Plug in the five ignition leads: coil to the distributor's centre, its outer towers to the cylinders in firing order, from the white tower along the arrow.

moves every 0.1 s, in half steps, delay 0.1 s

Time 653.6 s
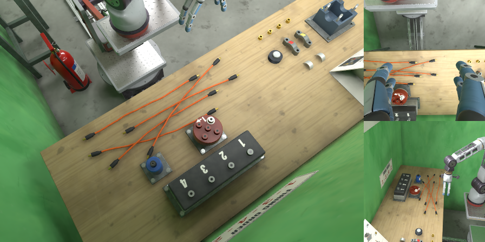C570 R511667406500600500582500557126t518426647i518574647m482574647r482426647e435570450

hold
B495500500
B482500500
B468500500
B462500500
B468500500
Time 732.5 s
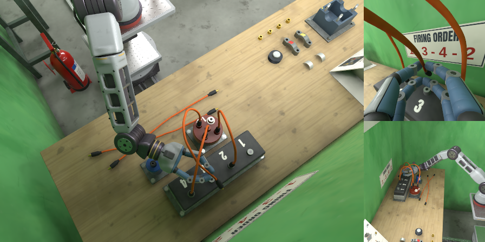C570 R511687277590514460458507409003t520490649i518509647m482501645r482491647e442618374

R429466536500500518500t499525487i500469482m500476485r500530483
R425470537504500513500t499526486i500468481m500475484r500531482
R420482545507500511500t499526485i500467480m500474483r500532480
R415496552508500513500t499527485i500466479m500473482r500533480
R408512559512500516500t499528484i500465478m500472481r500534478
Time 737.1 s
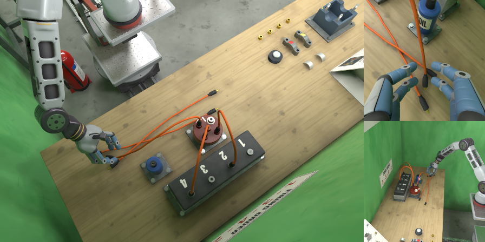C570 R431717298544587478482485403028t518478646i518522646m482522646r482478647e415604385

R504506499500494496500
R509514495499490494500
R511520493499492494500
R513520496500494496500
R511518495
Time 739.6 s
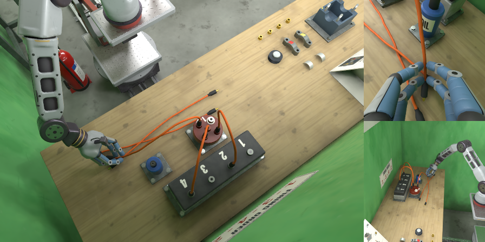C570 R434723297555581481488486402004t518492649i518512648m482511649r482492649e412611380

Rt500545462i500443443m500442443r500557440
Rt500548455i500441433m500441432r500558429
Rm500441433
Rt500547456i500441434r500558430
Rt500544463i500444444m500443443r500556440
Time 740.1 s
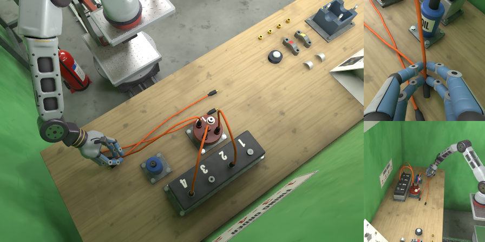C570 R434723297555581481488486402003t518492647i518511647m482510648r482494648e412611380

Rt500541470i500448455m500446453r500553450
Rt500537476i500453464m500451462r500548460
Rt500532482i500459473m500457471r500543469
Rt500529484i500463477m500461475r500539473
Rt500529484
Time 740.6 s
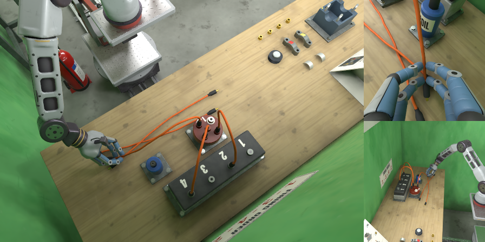C570 R434723297555581481488486402003t518491647i518511647m482511648r482493648e412611380

hold
hold
hold
R500490500
R504478500
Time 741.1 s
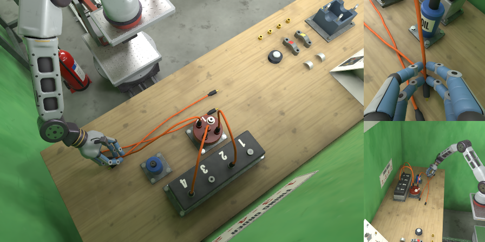C570 R434723297555581481488486402003t518492648i518511648m482511648r482493648e412611380

R519458496499504496500
R537444492497506488500
R564434488496508479500
R587432482497512471500
R605430481496514465500
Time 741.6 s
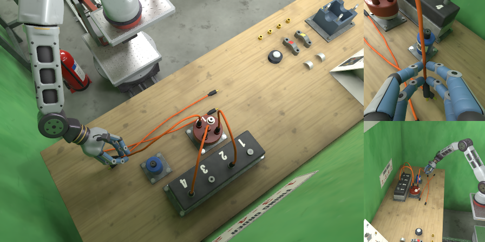C570 R445709295563574477481486403003t518492648i518511648m482511648r482493648e415606383

R609432479494514463500t500531482i500459473m500458472r500542470
R614430478495514461500t500535477i500454466m500452464r500547462
R614430478497514461500t500539472i500450458m500448456r500551454
R612434477497512461500t500542467i500446451m500445449r500554446
R612438475496512463500t500545462i500444443m500443441r500557438
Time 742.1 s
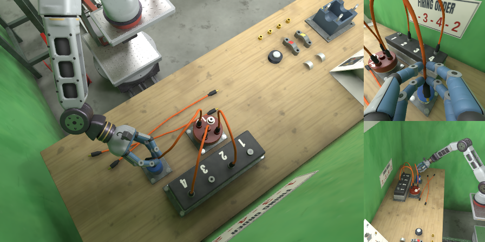C570 R476689289580549466465493407003t518492648i518511648m482511648r482494648e425602386

R608450471496510469500t500548457i500442435m500441433r500558430
R607464469497506475500
R601486462498504484500
R600502458499502492500i500442436m500441434
R592512457
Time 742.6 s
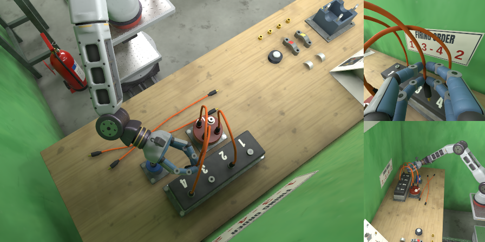C570 R505679280586530459458500409003t518492647i518510647m482510647r482494648e437606383

R581512462
R560510471
R539506481
R519502490t500547461i500443441m500442438r500557435
Rt500543467i500446450m500445448r500555445
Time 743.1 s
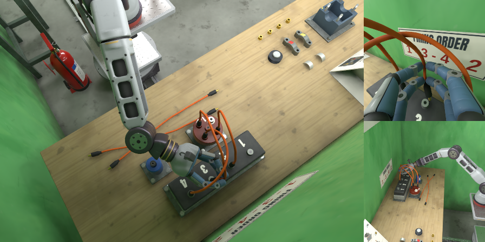C570 R522682272587529460458500409003t518492647i518510647m482510647r482494648e447616377

Rt500539474i500451460m500449458r500551455
Rt500534480i500456469m500454467r500546465
Rt500529484i500463477m500461475r500539473
Rt500529484
hold
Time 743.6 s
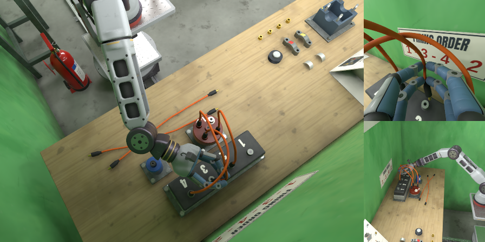C570 R522682272587529459457500409003t518492648i518511648m482511648r482493648e448616377

hold
hold
hold
hold
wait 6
R495504505499500488500
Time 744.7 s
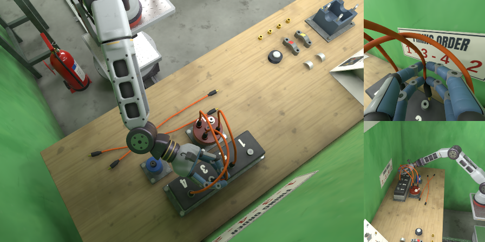C570 R522682272587529459458500409003t518492648i518511648m482511648r482493648e448616377

R489508509501500476500
R483510508500502470500t500531481i500459472m500458471r500542469
R483508508500500470500t500529483i500462476m500460475r500540473
R485512508500500470500
R485512506499500472500
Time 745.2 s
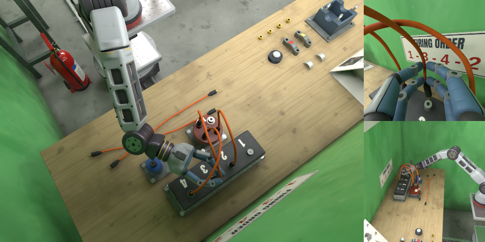C570 R519683274590512459458508410003t518492648i518511648m482511648r482493648e446620374

R483510506499500472500
R483512504499500472500
R490508503498500482500
hold
hold
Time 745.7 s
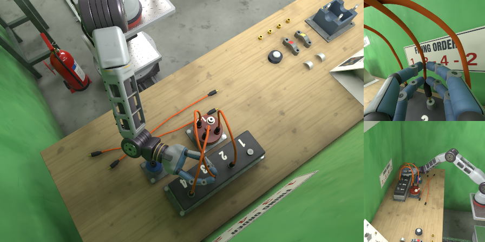C570 R515685275590490458461518410003t518492648i518511648m482511648r482493649e445627369

hold
hold
R502506498
R502510498
R502510498
R500506500
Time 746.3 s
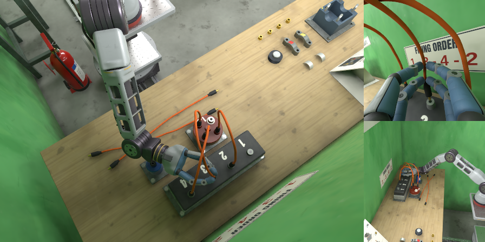C570 R515686275590490459461518410003t518492648i518511648m482511648r482493649e445628369

R500508500
R500510500
R500510500
R500512500
R500520500
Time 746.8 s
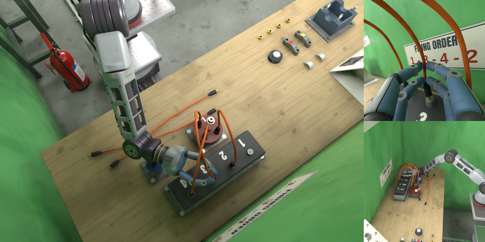C570 R515688275590489459461518410003t518492648i518511648m482511648r482493649e445630368

R498530502t500533479i500457469m500455467r500545465
R498536502502500502500t500537474i500452462m500450460r500550457
R498538502t500541469i500448454m500447452r500553449
R498544504t500544464i500445446m500444444r500556441
R498542504t500546459i500443439m500442436r500558433
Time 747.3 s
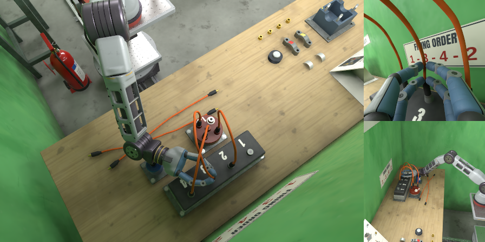C570 R515692275590489459461517410003t518492647i518511648m482510648r482493649e445633367

R501544504t500548457i500442435m500441432r500558429
R505546505
R506546503i500442436
R506544501m500442433
R504544500t500548459i500443437r500559430
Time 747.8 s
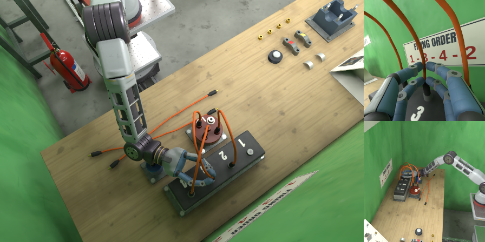C570 R515692275590486459461516409003t518492646i518510647m482510648r482493648e445634366

R502540500m500442434
R502520502
R503498504
R505496505
R504500502
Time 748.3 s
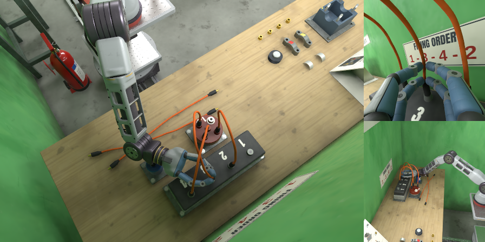C570 R515691275590489459461517410003t518491646i518510647m482510647r482493648e445632367

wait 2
Rm500442435r500558431
Rt500541469i500448452m500447450r500553448
Rt500520488i500471482m500470481r500529480
Rt500497499i500500498m500500497r500498497
Rt500492500i500506500m500507499r500490499
Rt500491500i500508500m500508499r500489499
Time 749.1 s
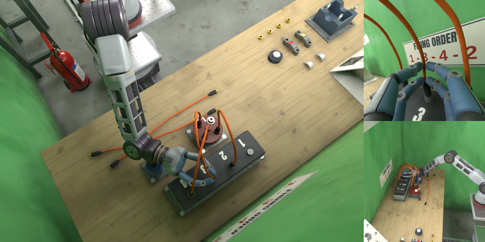C570 R515691275590490459461517410004t518490646i518510646m482510647r482492647e445632367

Rt500493501i500508501m500507500
Rt500498500i500503500m500503500r500497500
Rt500501500m500500501
R494498503501500504500i500499500
R485496506505500511500i500499500
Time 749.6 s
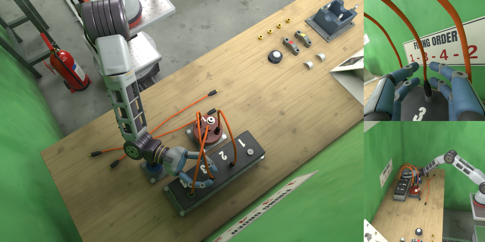C570 R515692275591490459461518410019t518482646i518518646m482518646r482482646e445632367

R470484512507498521500
R459474519510496531500t500498500i500501500m500501499r500499500
R443470523503490543500t500495500i500505500m500505499r500495500
R431478524495482554500m500505500
R412496525486472565500
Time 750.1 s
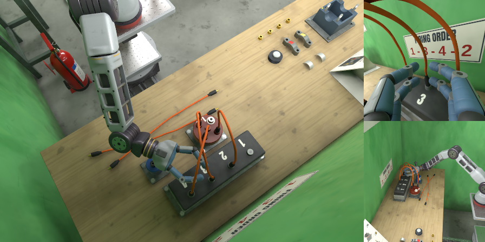C570 R506688279592513462460512409021t518481646i518518646m482518646r482482646e439618374

R398516530479464572500
R389536531479458576500
R389544531478456580500
R390554529482456580500
R391560531486454581500
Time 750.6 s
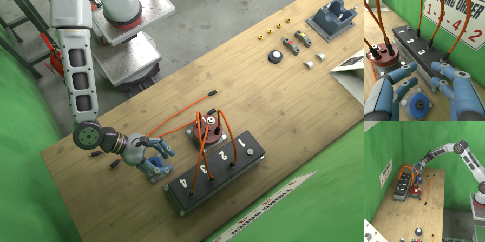C570 R479694287575564482495478403027t518478646i518522646m482522647r482478646e429608381

R391568531492452582500
R393570531494452580500
R404570526499454570500
R417568522503458561500
R440564517503470545500
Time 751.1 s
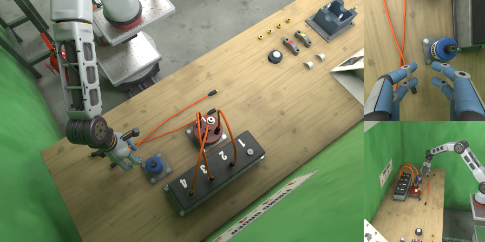C570 R448712295520598495551485415027t518478646i518522646m482522647r482478646e431607382

R466556512503480527500
R485542506502490514500
R496528503
R500514502
R502506500
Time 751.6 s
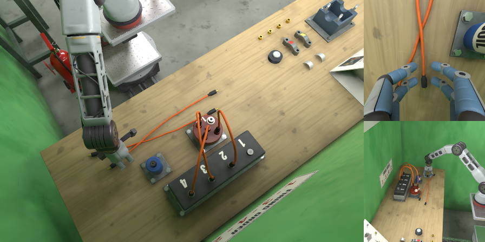C570 R438725297498600498566500425027t518478646i518522646m482522647r482478646e433611378

hold
hold
R500508502502500498500
R500516504502498496500t500501500i500499500m500498500r500501500
R500520504t500504500i500495500m500495500r500504500
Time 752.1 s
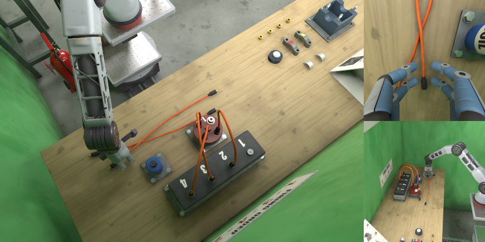C570 R438726298498600499566500425027t518478646i518522646m482522647r482478646e433612378

R500518504
Rt500504500i500496500r500504500
Rt500503499i500495498m500494498r500505499
Rt500513495i500481492m500480492r500519493
Rt500502500i500498500m500498500r500501500
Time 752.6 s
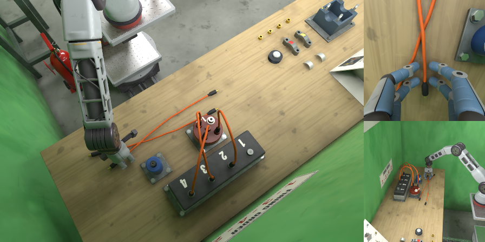C570 R438729298499600499566500425017t518483646i518517646m482516646r482483646e433613377

Rt500501502i500500502m500500502r500500502
Rt500505499i500493498m500492497r500509497
Rt500526486i500465478m500464477r500537478
Rt500539469i500450452m500449451r500551452
Rt500509496i500487494m500486494r500513494
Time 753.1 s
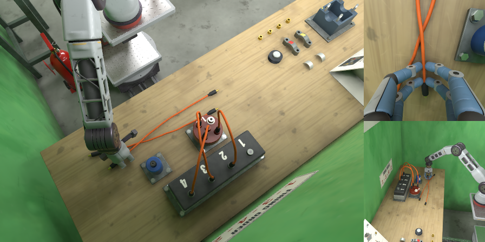C570 R438729298499600499566500425003t518490645i518509645m482509645r482490645e433613377

Rt500526485i500464476m500464476r500535476
Rt500531479i500457467m500457466r500542467
Rt500527484i500463475m500463474r500537474
Rt500521489i500470482m500470482r500530482
hold
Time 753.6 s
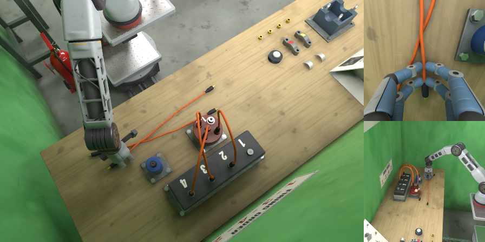C570 R438729298499600499566500425003t518490645i518509645m482508645r482491645e433613377

Rt500522488i500469481m500469481r500531481
Rt500523487i500468480m500468479r500532480
Rt500524486i500467478m500467478r500533478
Rt500525485i500465477m500465476r500535477
R500490500t500526484i500464475m500464475r500536475
R502476498500502498500t500527484i500463474m500463474r500537474
R511458495503508492500t500528483i500462473m500462472r500538473
R519444494506516483500t500529482i500461472m500461471r500539472
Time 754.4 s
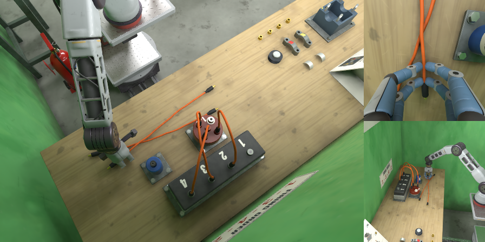C570 R439727298500600499566500425003t518490645i518509645m482508645r482491645e433612377

R533432490510526471500t500529481i500460470m500460470r500540470
R546428484515534460500t500530480i500459469m500459468r500541469
R555430481520536448500t500532478i500456465m500457464r500543465
R557428481521534442500t500536473i500453458m500453457r500547458
R559426481524528438500t500539469i500450451m500450450r500550451
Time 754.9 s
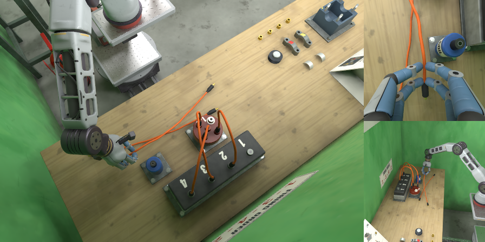C570 R449709295530595507544493410003t518490645i518509644m482508645r482491645e429612377

R557428481526524435500t500541466i500448446m500448445r500551446
R555432481526518433500
R553432482524512432500
R548444484520506436500
R540456487517502442500r500551447
